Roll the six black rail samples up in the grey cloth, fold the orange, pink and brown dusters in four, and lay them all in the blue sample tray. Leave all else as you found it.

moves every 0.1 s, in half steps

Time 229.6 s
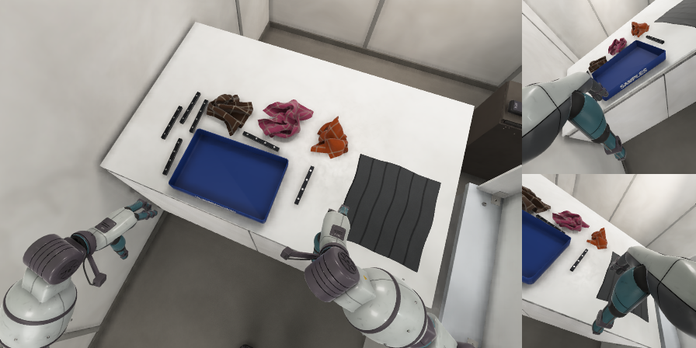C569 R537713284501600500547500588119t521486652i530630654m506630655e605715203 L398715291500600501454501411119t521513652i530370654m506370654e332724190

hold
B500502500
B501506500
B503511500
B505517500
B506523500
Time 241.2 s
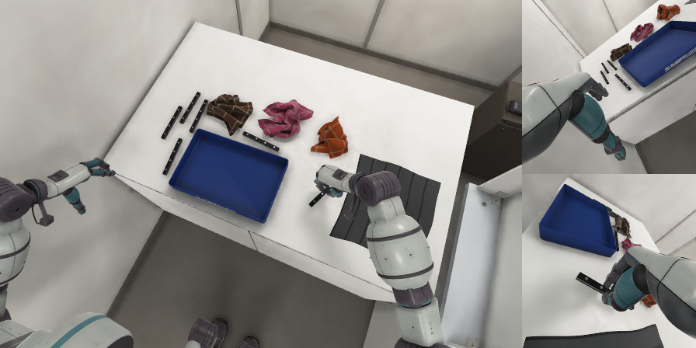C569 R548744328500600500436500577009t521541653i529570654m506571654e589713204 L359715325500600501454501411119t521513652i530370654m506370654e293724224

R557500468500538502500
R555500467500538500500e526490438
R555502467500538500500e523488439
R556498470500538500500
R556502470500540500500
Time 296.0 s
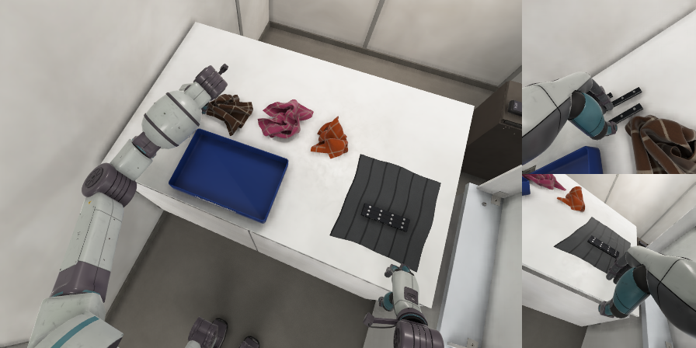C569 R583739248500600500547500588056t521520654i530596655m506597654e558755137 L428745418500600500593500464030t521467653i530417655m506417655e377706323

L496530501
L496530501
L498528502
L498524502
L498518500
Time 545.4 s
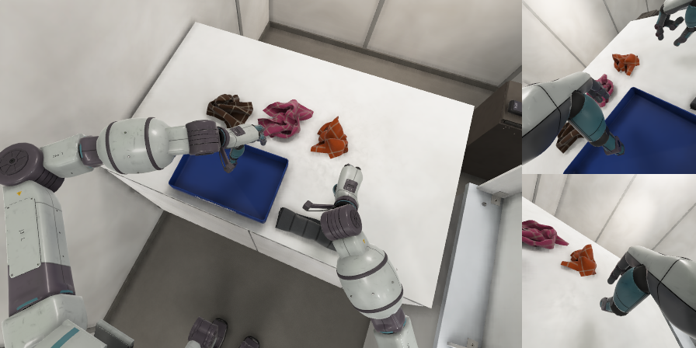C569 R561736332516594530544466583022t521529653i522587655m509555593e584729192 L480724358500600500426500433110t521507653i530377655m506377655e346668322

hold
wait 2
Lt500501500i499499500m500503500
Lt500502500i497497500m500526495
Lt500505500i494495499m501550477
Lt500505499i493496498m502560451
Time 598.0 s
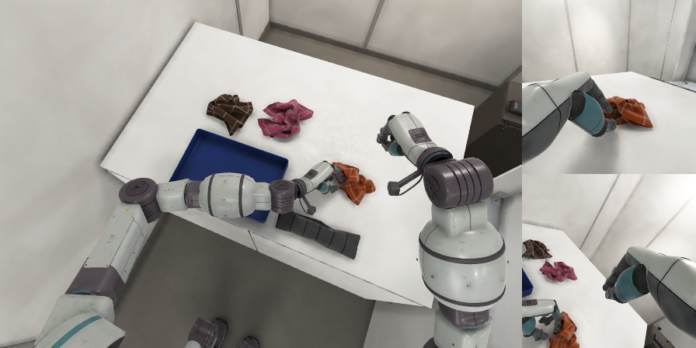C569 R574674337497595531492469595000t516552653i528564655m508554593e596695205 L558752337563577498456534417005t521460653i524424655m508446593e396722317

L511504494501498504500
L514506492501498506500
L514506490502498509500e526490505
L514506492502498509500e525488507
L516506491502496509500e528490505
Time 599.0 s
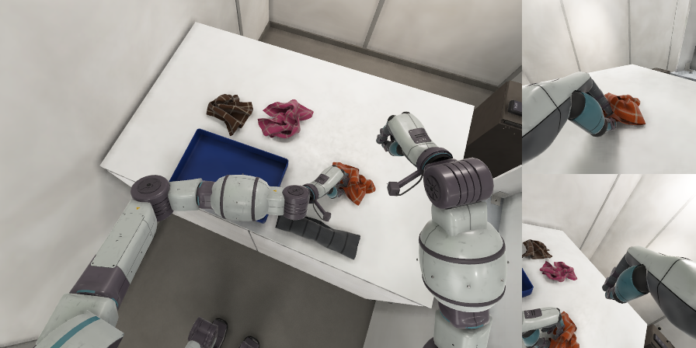C569 R574674337497595531492469595000t516552653i529563655m508554593e596695205 L563754334554584502456531416004t522459653i524424655m508446593e406719318

hold
Lt499503500
hold
hold
hold
Lt499503501
Rt501501500
hold
Lt499504501
hold
hold
Lt498504501
hold
hold
Lt498505501
hold
hold
hold
hold
hold
hold
hold
Lt498506501
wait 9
Lt498506501
hold
Ri500503501
hold
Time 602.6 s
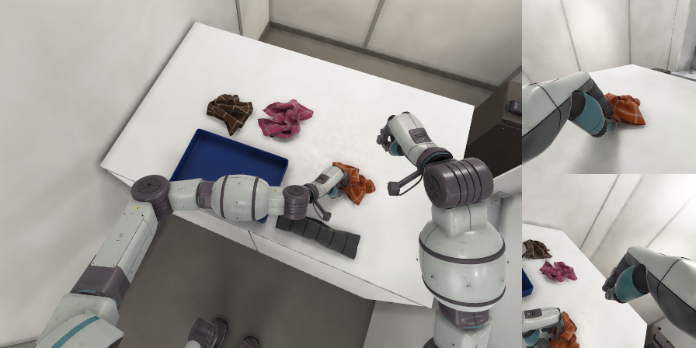C569 R574673337497595531492469595000t516551654i529562655m508554593e596695205 L563754334555584502456531416005t521460653i524424655m508446593e406719318

hold
hold
hold
hold
Rt502501500
hold
Ri499500500
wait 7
Ri500499500 L498506502t499502501i500503500
L496508501t499496500i500506500
Rt502501500 Lt500496500
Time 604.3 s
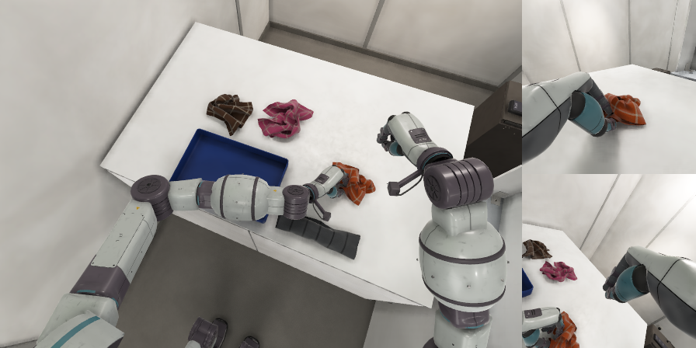C569 R574673337497595531492469595000t516552654i528564655m508554593e596695205 L563754334555584502456531416003t522459653i524426655m508446593e406720318

Lt499495500i501506500
Rt502502500i500499500 Lt499496500i501506500
Lt499496500i501506500
Rt502501500 Lt499496500i501507499
Lt499496500i501507498
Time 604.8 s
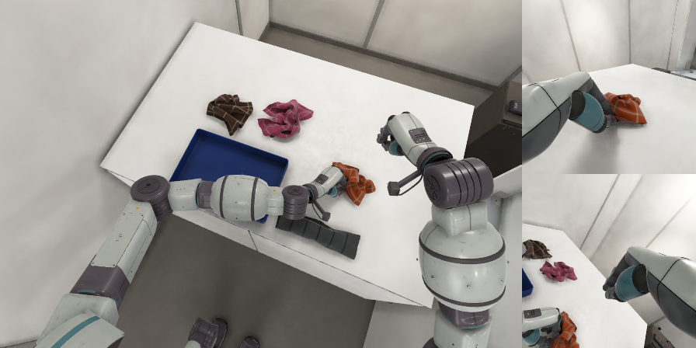C569 R574673337497595531492469595000t516552654i528564655m508554593e596695205 L563754334554584502456531416000t523453654i525433656m508446593e405720318

Lt499495500
Lt499496498i501507498
Lt499489496i502514495m500500497
Lt500483494i503520493m500501496
Lt500482493i503520492
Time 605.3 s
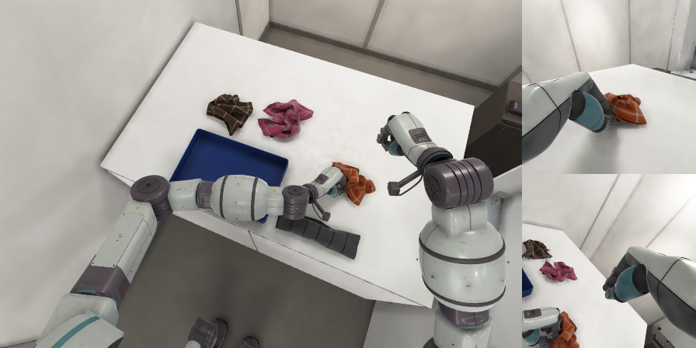C569 R574673337497595531492469595000t516552654i528564655m508554593e596695205 L563754334554584502456531416000t523453654i525435655m508446590e406720318

Lm500500496
Lm500500496
Lm500500496
Lm500500496
Lm500500496
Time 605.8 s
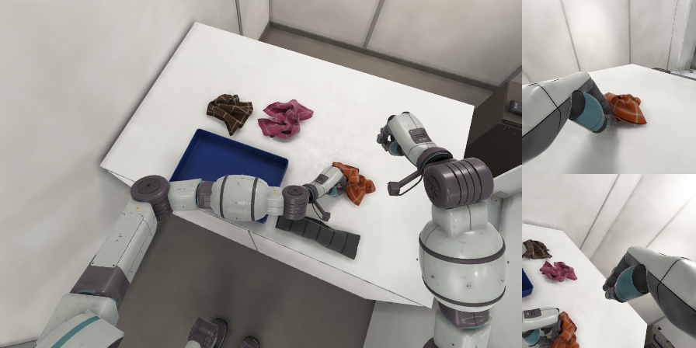C569 R574673337497595531492469595000t516552654i528564655m508554593e596695205 L563754334554584502456531416000t523453653i525435655m509446584e405720318

Lm500500496
Rt501501500 Lm500500496
Lm500499497
hold
L500502502m500498499
L497498504
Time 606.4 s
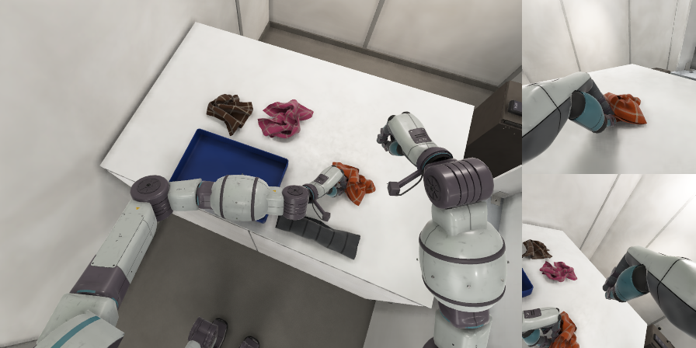C569 R574673337497595531492469595000t516551654i528563655m508554593e596695205 L563754334554584502456531416000t523453653i525435655m509445579e405720318

L493494503
L489488504t500483494i503518493
L487484504t499488497i502513496
L487482506t500491498i502510497
L487484504
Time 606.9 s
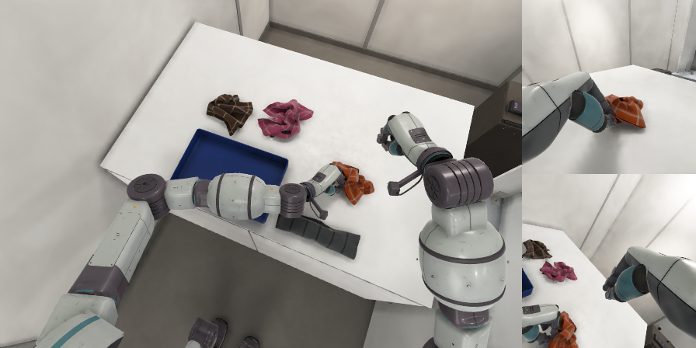C569 R574673337497595531492469595000t516551654i528563655m508554593e596695205 L560752335554584502456531416000t523453654i525435655m509444579e403718319

L485484505
Rt502501499 L487486504t499490497
L489488502
L494492501
hold
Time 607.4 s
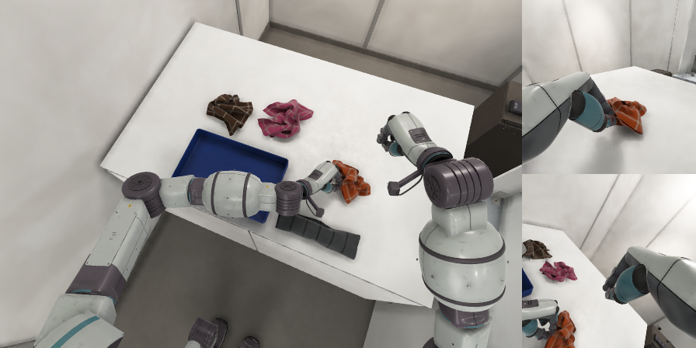C569 R574674337497595531492469595000t516551653i528563655m508554593e596695205 L557748336555584502456531416000t523453654i525435655m509444579e400717319

L500500502
hold
hold
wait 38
R502502498500500502500i501501500 L497490504502500502500
R507504495497502506500t502496501i501505501 L493480507e496478509
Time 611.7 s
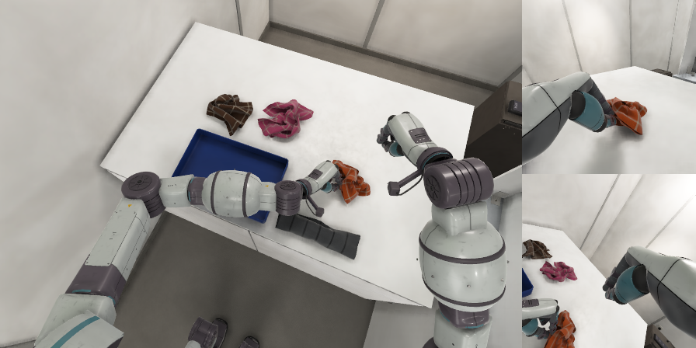C569 R574674337497595531492469595000t516551653i529563655m508554593e596695205 L557748337554584503456531416000t523453654i525435655m509444579e400717320

R514508492495504507500t501487501i499514502 L488466510502500502500e493470515
R516508489494504509500t501482500i498522501 L485458514501498504500e493468515
R516512489494504511500t502484499i498522501 L485454514501498506500e495468515
R516508489494504511500i497517499 L485452516503498507500e495464515
R516512489494504511500t502496500i498506499 L485454516e493466515
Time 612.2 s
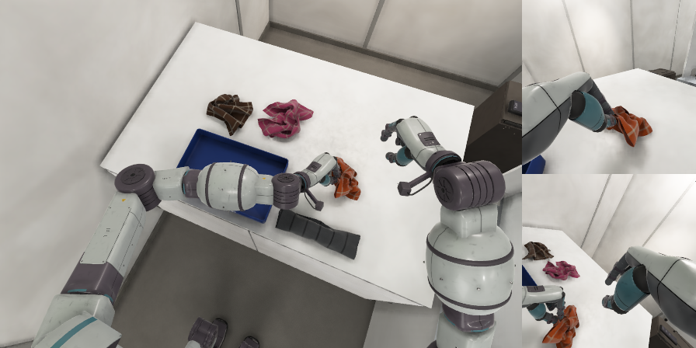C569 R577676334490596526498473596016t518533653i527584656m508554593e597696203 L553738340551586505456531416000t523453654i525435655m509444579e398709323

R516510489494504511500i498501499 L485454516503498505500e493466515
R516512489494504511500t501499500i498498499 L485452516503498505500e495466513
R516512491494506511500t501500500 L487452514503500507500e496466511
R516516491494506513500t501500500 L489450516e498464512
R514520492495506513500t501500500i499500500 L489448516503500505500e500464512
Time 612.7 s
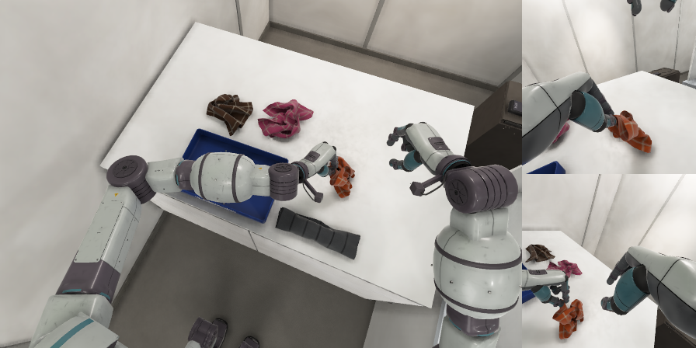C569 R581679331481596522504478598018t520531653i524585655m508554593e597697200 L550725344547588507455531416000t523453654i525435655m509444579e397700327

R514524492495506515500t502500500 L490444519503498505500e499460514
R511526494495506515500 L492440519503500505500e502458513
R513530494495508517500i499500500 L494438519505500505500e502454513
R511532496495508517500 L496436520505502505500
R511532498497508518500 L496436520505502505500
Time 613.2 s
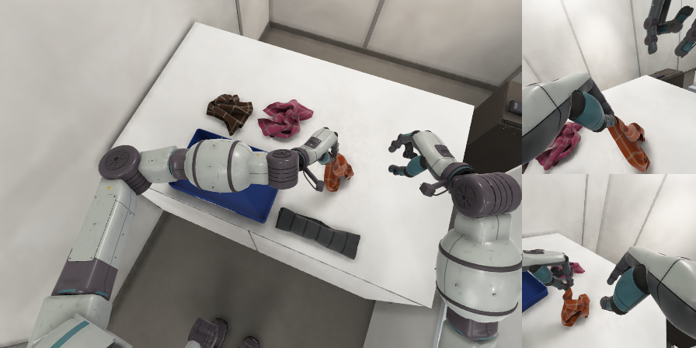C569 R583686329469593520513484598018t521531653i523585655m508554593e597701197 L548711349544589511454533418000t523453654i525435655m509444579e397690330

R509534498497506516500 L496436520503500505500
R509532498495508515500 L496438520503500505500
R507532497495508515500 L499438518505502505500e509458508
R506532501497506518500 L499436516506502503500e507454507
R504532501497506518500 L501436514506500503500e505456507
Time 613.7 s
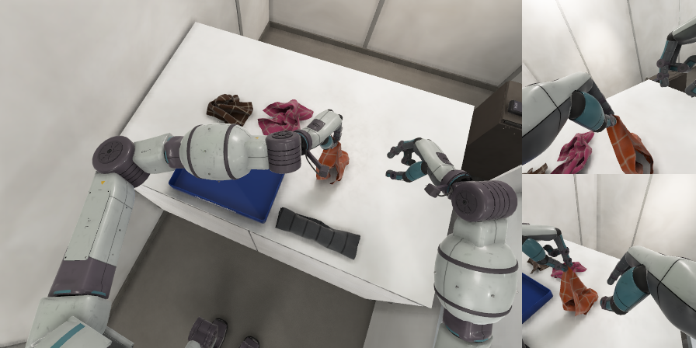C569 R585694329457588519521489597018t522531653i522585655m508554593e596706194 L547694354541590514452534419000t523453654i525435655m509444579e398680332

R502532502497506516500 L501436514504500503500e509460506
R501530504497506516500 L502436513504500503500e511462504
R501530504497506516500 L502434513504500503500e509458504
R499530504497506516500 L504434511506502503500
R497532504495504513500 L504436511
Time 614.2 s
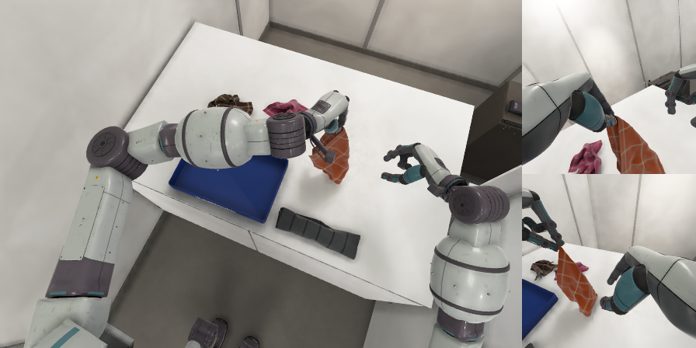C569 R584701330446582520527495596018t522531653i522585655m508554593e594711193 L547678357539591517451536421000t523453654i525435655m509444579e401669333

R497530506495504513500 L504438509504500503500
R499524506498504512500 L502448509504500503500
R499520504498504510500 L501462506
L501480504502500500500
L500492502
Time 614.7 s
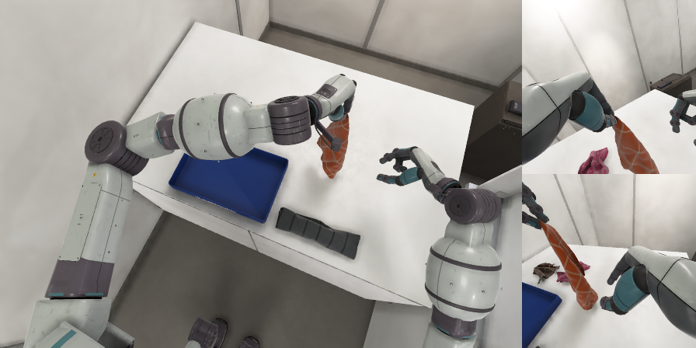C569 R584707331439577519530500595018t522531653i522585655m508554593e592714193 L548666359537591519450537422000t523453654i526435655m509444579e404663333

hold
hold
hold
hold
hold
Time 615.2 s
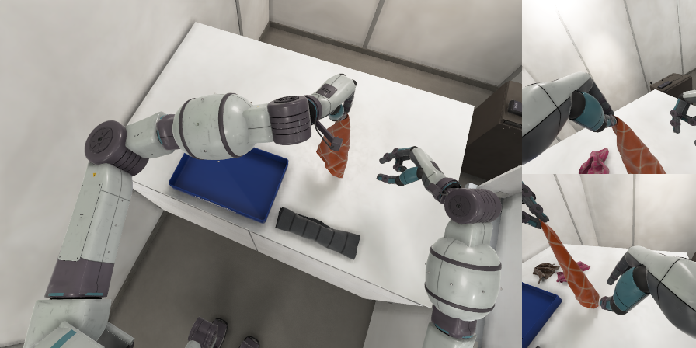C569 R584707331439577519531500595018t522531653i522585655m508554593e592714193 L548666359537591520450537422000t523453654i526435655m509444579e404663333

hold
hold
hold
hold
hold
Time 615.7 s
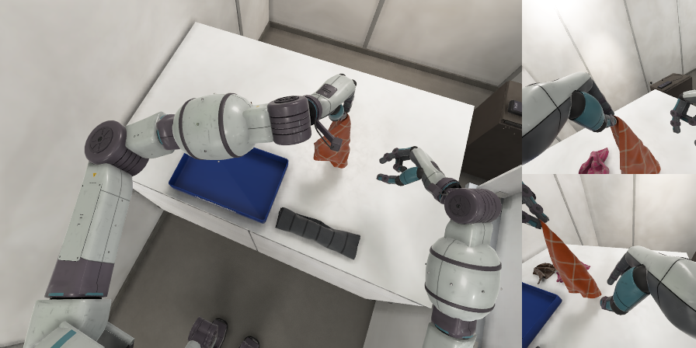C569 R584707331439577519531500595018t522531653i522585655m508554593e593714193 L548667359537591520450537422000t523453654i526435655m509444579e404663333

hold
hold
hold
hold
hold
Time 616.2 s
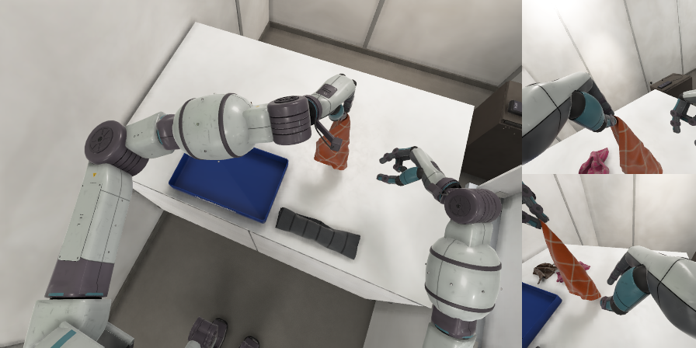C569 R584707331439577519531500595018t522531653i522585655m508554593e593714193 L548667359537591520450537422000t523453654i526435655m509444579e404663333

hold
hold
hold
hold
hold
